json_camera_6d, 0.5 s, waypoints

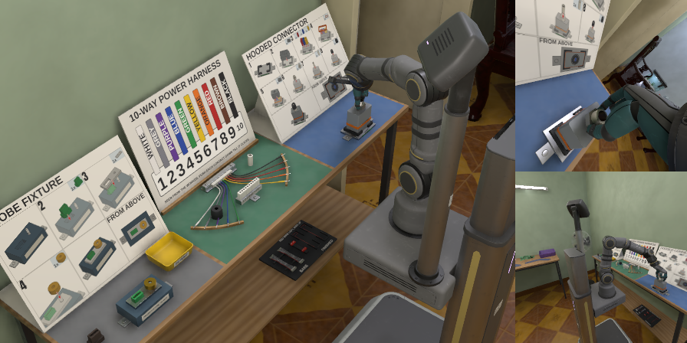R 314 -209 2228, 0 77 64, 41 -58 70, 15, tips 12 20 104, 13 58 105, 5 37 53. Base. Camera 1372, -2 -77 -64
{"arm": {"position": [0.314, -0.209, 2.228], "rotation": [-0.911, -0.259, 0.320, 0.412, -0.582, 0.701], "gripper": 0.015, "thumb": [0.012, 0.020, 0.104], "index": [0.013, 0.058, 0.105], "middle": [0.005, 0.037, 0.053]}, "base": [0.000, 0.000, 0.000]}

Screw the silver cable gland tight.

{"arm": {"position": [0.315, -0.210, 2.228], "rotation": [0.037, -0.641, 0.767, 0.999, 0.008, -0.041], "gripper": 0.000, "thumb": [0.014, 0.033, 0.101], "index": [0.015, 0.045, 0.102], "middle": [0.005, 0.037, 0.053]}, "base": [0.000, 0.000, 0.000]}
